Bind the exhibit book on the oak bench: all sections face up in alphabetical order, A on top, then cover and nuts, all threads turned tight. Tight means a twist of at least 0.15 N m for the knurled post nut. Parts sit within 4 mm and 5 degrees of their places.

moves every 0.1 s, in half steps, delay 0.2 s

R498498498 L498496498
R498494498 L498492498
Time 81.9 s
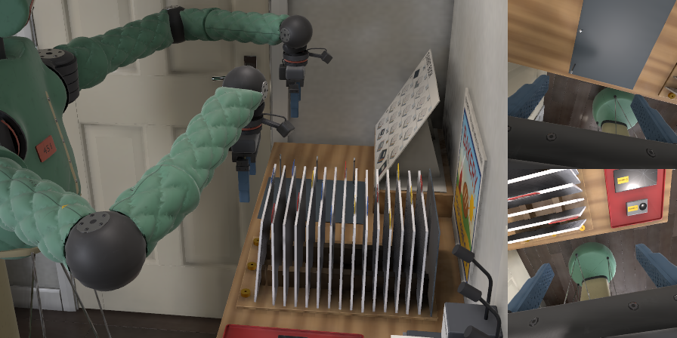C527 R490687603500600500490500401110e437651490 L522703746500600500490500401110e429665831

R496484498e506492504 L498484498e512490493
R496470498e506478504 L496470498e512476493
R496458498e506464504 L496456498e512460493
R496450498e506456506 L496448498e512454493
R498440498e506452506 L498438498e514454491
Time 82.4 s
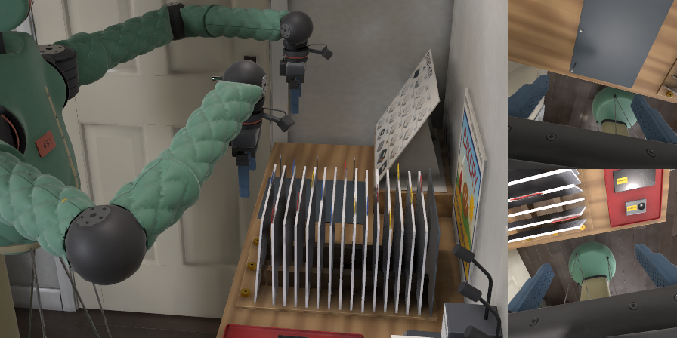C527 R490683603500600500490500401110e437648490 L522699746500600500490500401110e429663831

R498442498e506456506 L498442498e514458491
R498454498e506464504 L498454498e514462493
R498458498e508468506 L498458498e514462493
R500452498e508462506 L498450498e514458493
R498450498e506458504 L498448498e514456493
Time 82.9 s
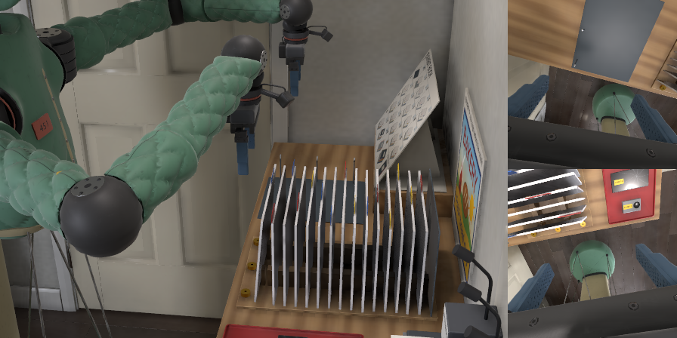C527 R490671603500600500490500401110e436636490 L521687746500600500490500401110e429651831

R496452498e506458504 L496450498e512458493
R496452498e506458504 L496450498e512458493
R498452498e506458504 L498450498e514456493
R498454496e506462506 L498454496e514458491
R498460496e506468506 L498458496e514464491
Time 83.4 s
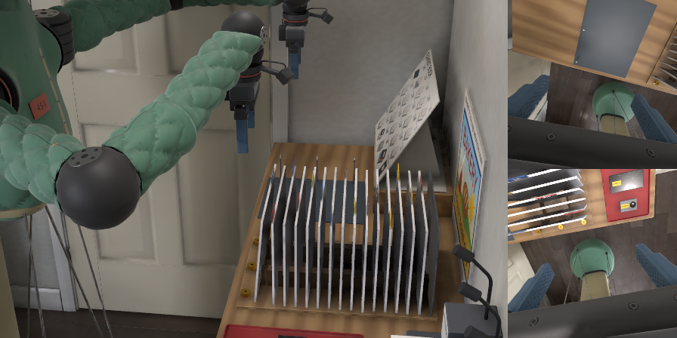C527 R490659603500600500490500401110e437624490 L521674746500600500490500401110e429639831

R498464498e506470504 L498462498e514470493
R496464498e508470506 L498464498e512470493
R496466498e506468504 L498466498e512464493
R496480498e506480504 L496478498e512474493
hold
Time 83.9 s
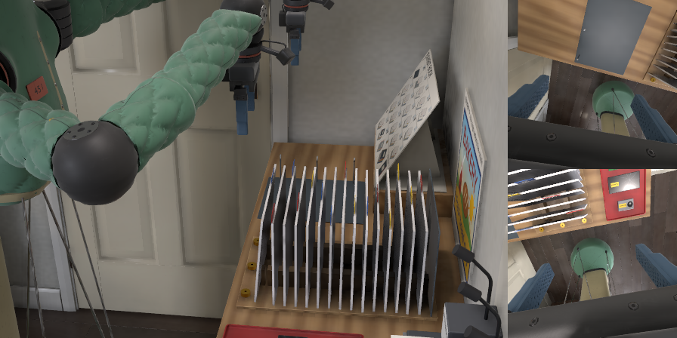C527 R490649603500600500490500401110e436614490 L522665745500600500490500401110e429629831

hold
hold
hold
hold
B500498500
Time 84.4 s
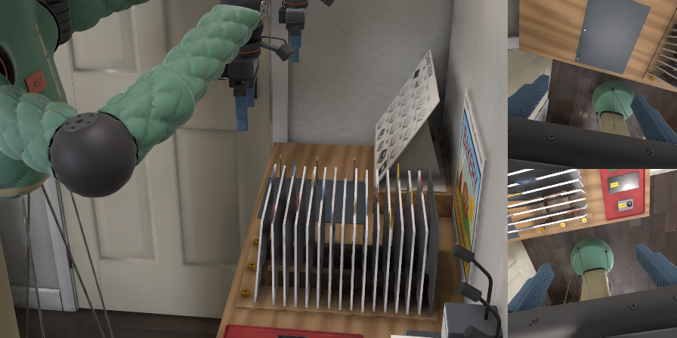C527 R490648603500600500490500401110e436611490 L522664746500600500490500401110e429626831

B500492499
B500483499
B499474498
R497498488 L497492488 B499465497
B499455496
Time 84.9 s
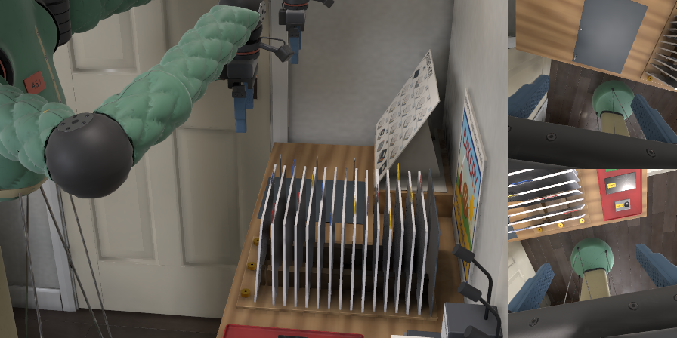C527 R489648599500600499490499401110e435611486 L521664742500600500490500401110e429626827

B499448497
B499442496
B499439495
B499434495
B498434495
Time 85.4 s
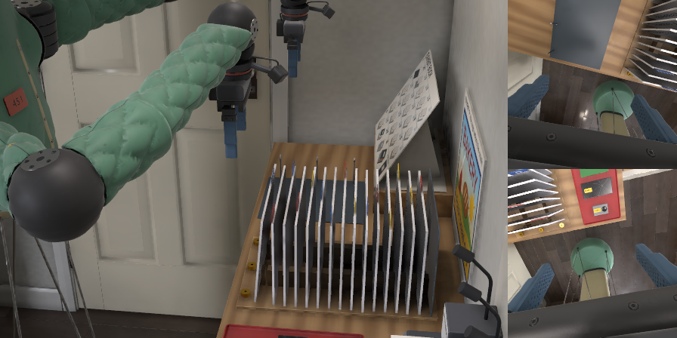C527 R486648574500600500488500401110e430611461 L519663716500600500488500401110e429626803

B498433494
B499436494
B499438495
B499443496
B499451496
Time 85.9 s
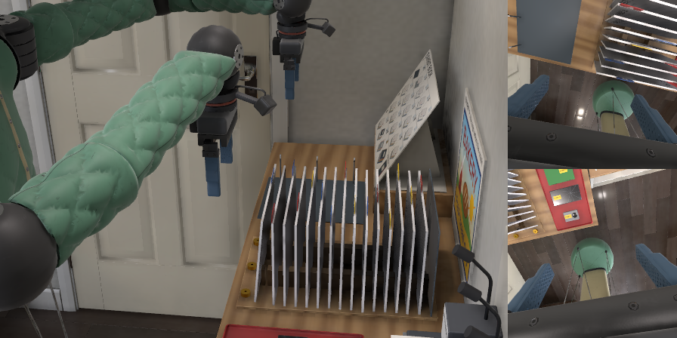C527 R479648535500600500486500401110e423611427 L516663677500600500486500401110e427626769

B499458496
B499467497
B499477498
B500486499
hold
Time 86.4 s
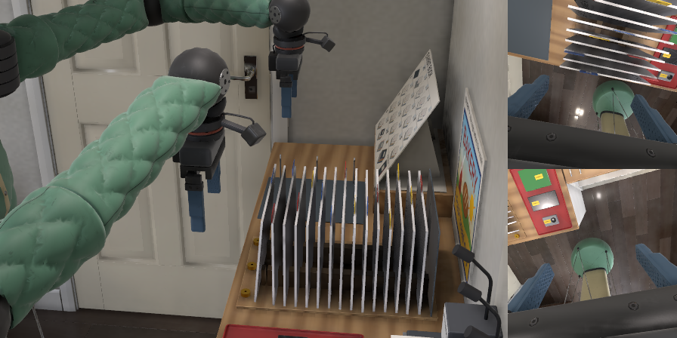C527 R475648511500600500485500401110e417611403 L513663652500600500485500401110e425626744

hold
hold
hold
hold
hold
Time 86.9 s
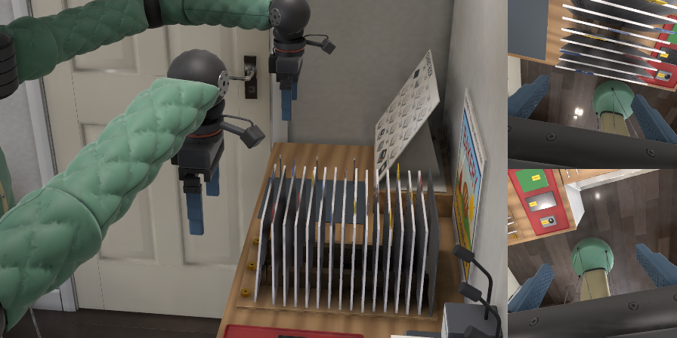C527 R475648510500600500485500401110e416611399 L514664651500600500485500401110e425626740

hold
hold
hold
L504498492500490496494
L511496481499476490480
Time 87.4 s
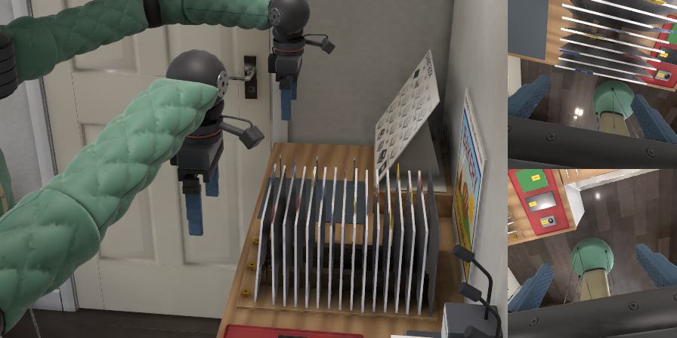C527 R475648509500600500485500401110e416611399 L513663650500600500485500401110e425626740

L522496465501458480500
L532494456503444474471
L537494450504432470500
L541494450508426467484e562498457
L539496452512428469500
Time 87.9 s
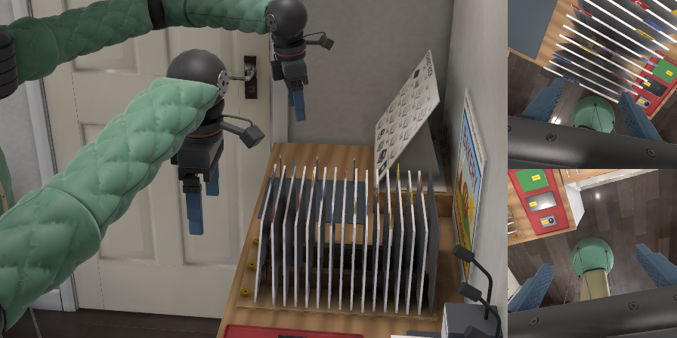C527 R475648509500600500485500401110e416611399 L519663644514599503518501402075e428626738

L538496454516428471484
L534504456521426475500
L532520456525426477484e597502407
Re506502504 L529552452529426480500e600482392
L528580454529428482489e598458382
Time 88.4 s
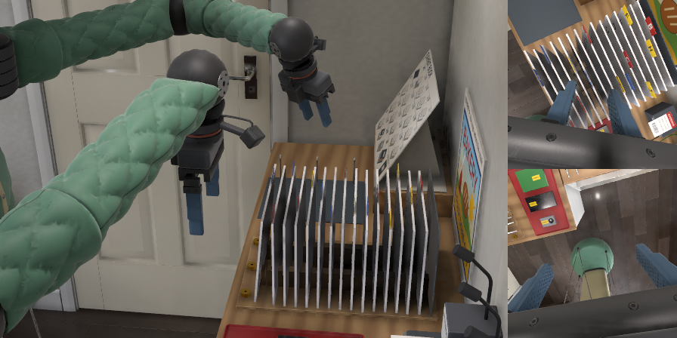C527 R475648509500600500485500401110e416611399 L529664632527591531574500433032e445626724

L522600459527436486500e591444377
L516604469522448491500e578446382
L507600482514466495500e559456401
L502588492508482498500e538492434
L498566498e524520461
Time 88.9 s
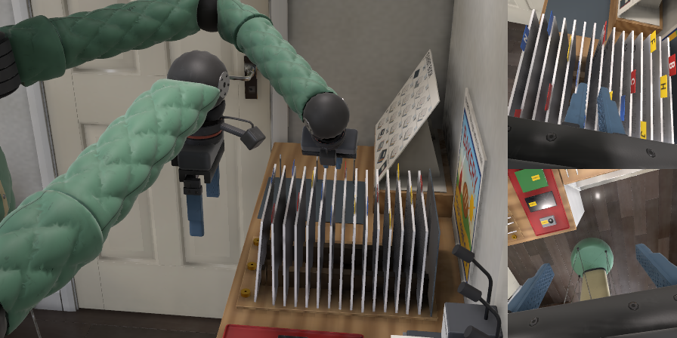C527 R475648509500600500485500401110e416611399 L536688622511578562598500482016e466615698

L496544500498500500497e515526477
L498520502498500500497e509518485
L498506502500500500497
hold
R498498498
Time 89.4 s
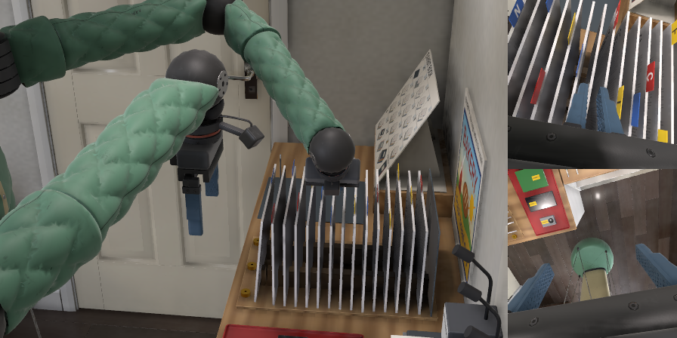C527 R475648509500600500485500401110e416611399 L536701622508576564599500487013e471615690

hold
L496498500
hold
hold
hold
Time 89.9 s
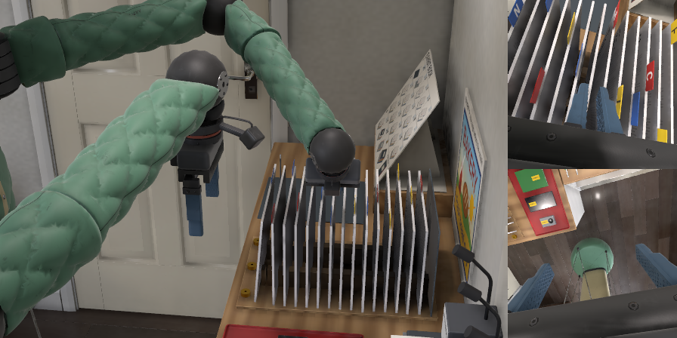C527 R475648509500600500485500401110e416611399 L536701621509576564599500487013e471615690

hold
L498496500
L496494500
hold
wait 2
L498508500
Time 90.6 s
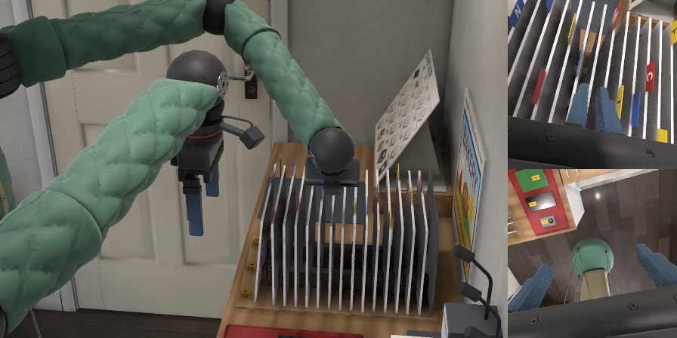C527 R475648509500600500485500401110e416611399 L536701622509576564599500487013e471615690

L498520498
L498540498
L498552498
L498558500498500500500e515532475
L496550500e513528477
L498530500
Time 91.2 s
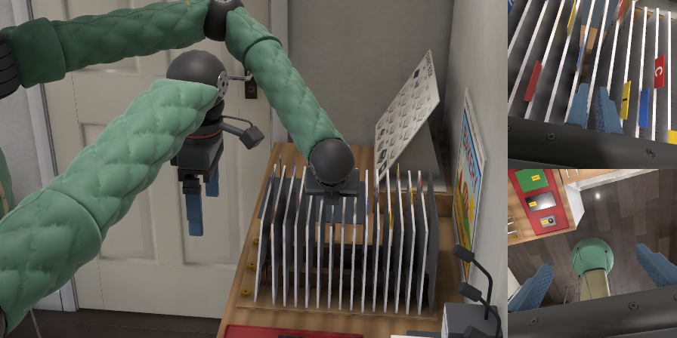C527 R475648509500600500485500401110e416611399 L536708621508576564599500487013e472619689

L496516500
L498502500
hold
hold
L498498500500500500487
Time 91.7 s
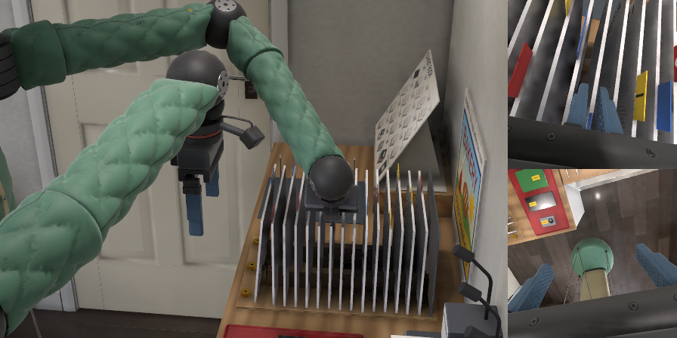C527 R475648509500600500485500401110e416611399 L536716621508577564599500487013e473623688

hold
hold
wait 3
L498480500
L498456500
L498420502
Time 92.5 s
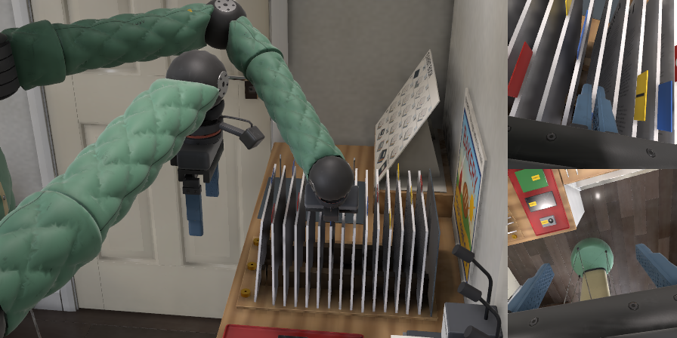C527 R475648509500600500485500401110e416611399 L536716621508577564599500487004e473623687

L496394506e498456500
L499372518e489440513
L502368536e481442523
L505366556e472450536
L508366568e468450538
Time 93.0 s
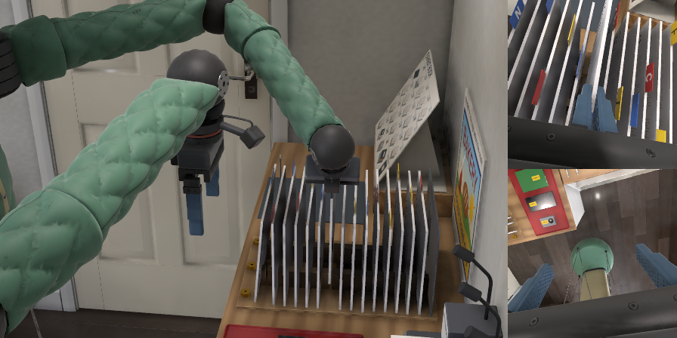C527 R475647509500600500485500401110e416610399 L536697623508577563599500487004e470613692

L508366578e464452540
L504376578502502500500e462452538
L500392578502510504500e458438534
L492418575505522510500e456444534
L482450573507536516500e454470543
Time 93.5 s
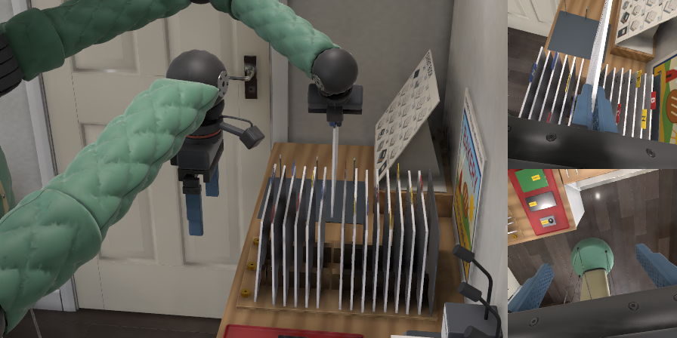C527 R475648509500600500485500401110e416611399 L538664640509577563599500486004e458599706

L474480572509544522500e456496546
L472498572512548527500e460504542
L474506568516546529500e466508536
L474512566520546531500e468506532
L471514564524546531500e468510532
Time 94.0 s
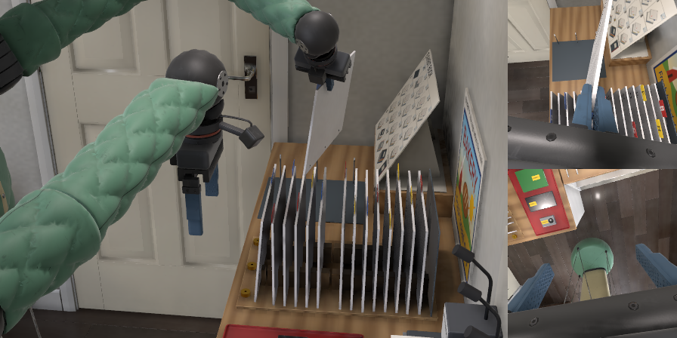C527 R475648509500600500485500401110e416611399 L534653659517576563589516457004e444591720

L471516564526548529500e468524534
L472518566528548527500e462528538
L472524566529546522500e460522536
L472528566531546520500e458522534
L474534566533546518500e452540541
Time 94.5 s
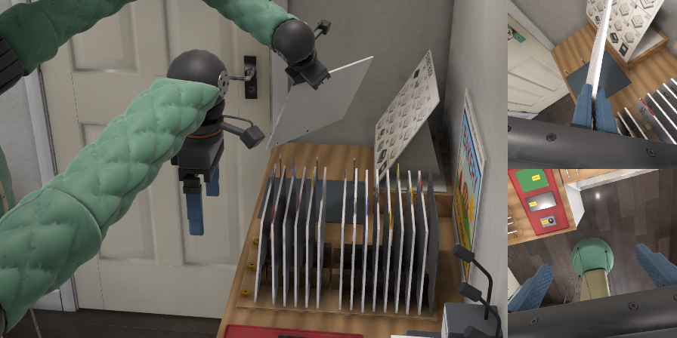C527 R475648509500600500485500401110e416611399 L529658676527568568556547432004e431596732

L473544564535546516500e445570547
L475554561535546512500e440590545
L475568563537546510500e430594546
L475582563538544506500
L473596562538544504500
